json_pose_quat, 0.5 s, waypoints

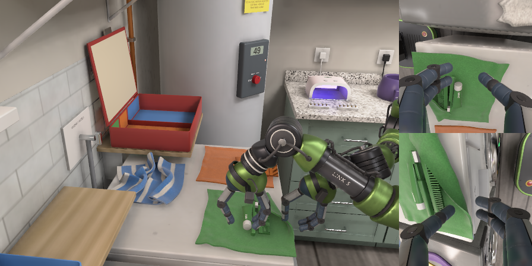R 400 29 37, 38 0 -92, -92 0 -38, 32, tips 0 -25 146, 12 24 147, -12 24 147. L 537 119 95, 0 0 -100, 100 -1 0, 40, tips 0 29 145, 12 -28 147, -12 -28 147. Base. Camera 561 791 628, 11 -90 -42, -99 -13 1
{"right": {"position": [0.400, 0.029, 0.037], "rotation": [0.139, -0.692, 0.695, -0.138], "gripper": 0.032, "thumb": [0.000, -0.025, 0.146], "index": [0.012, 0.024, 0.147], "middle": [-0.012, 0.024, 0.147]}, "left": {"position": [0.537, 0.119, 0.095], "rotation": [0.000, -0.709, -0.705, 0.001], "gripper": 0.040, "thumb": [0.000, 0.029, 0.145], "index": [0.012, -0.028, 0.147], "middle": [-0.012, -0.028, 0.147]}, "base": [0.000, 0.000, 0.000]}

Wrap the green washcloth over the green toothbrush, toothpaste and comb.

{"right": {"position": [0.401, 0.035, 0.011], "rotation": [0.190, -0.680, 0.682, -0.191], "gripper": 0.049, "thumb": [0.000, -0.032, 0.146], "index": [0.012, 0.031, 0.147], "middle": [-0.012, 0.031, 0.147]}, "left": {"thumb": [0.000, 0.030, 0.146]}}
